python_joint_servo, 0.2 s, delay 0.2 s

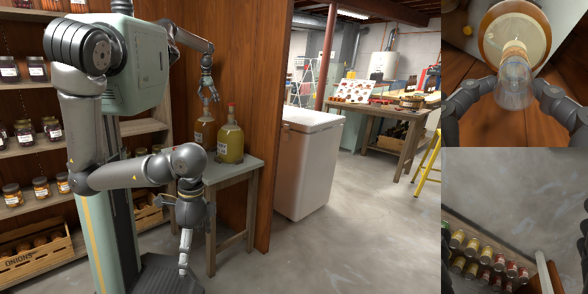R joints -14 -3 13 129 1 -115 -104, 343 -302 145, 0 0 -100, 0 100 0, 126, tips 0 -75 145, 23 74 147, 0 74 147, -23 74 147. L joints 43 122 -75 82 -67 28 43, 124 770 332, -1 -3 -100, -97 26 0, 30, tips 0 24 144, 23 -78 145, 0 -23 146, -23 -78 145. Torso joints 785. Base. Camera 491 -758 586, -16 92 -35, 98 18 1
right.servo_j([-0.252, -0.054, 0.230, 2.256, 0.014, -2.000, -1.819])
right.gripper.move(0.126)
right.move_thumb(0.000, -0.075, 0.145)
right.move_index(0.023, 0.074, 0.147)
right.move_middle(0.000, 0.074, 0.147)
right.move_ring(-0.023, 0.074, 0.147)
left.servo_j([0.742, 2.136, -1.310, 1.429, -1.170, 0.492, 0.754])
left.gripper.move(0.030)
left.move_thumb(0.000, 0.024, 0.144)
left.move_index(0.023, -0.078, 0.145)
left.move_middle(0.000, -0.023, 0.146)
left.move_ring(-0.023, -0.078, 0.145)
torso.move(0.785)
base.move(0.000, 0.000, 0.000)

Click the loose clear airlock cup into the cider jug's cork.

right.servo_j([-0.252, -0.050, 0.220, 2.259, 0.011, -2.003, -1.806])
left.servo_j([0.757, 2.106, -1.354, 1.413, -1.135, 0.480, 0.761])
left.gripper.move(0.014)
left.move_thumb(0.000, -0.008, 0.128)
left.move_middle(0.000, 0.026, 0.115)
